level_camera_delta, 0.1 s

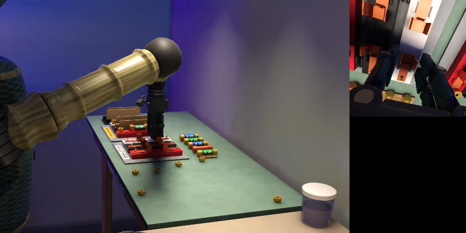R -58 561 1854, 1 100 -1, -31 1 95, 40. Base. Camera 621, 1 26 97, 100 -3 0

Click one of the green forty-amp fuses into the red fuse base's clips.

R504483501501500498500 B500500500
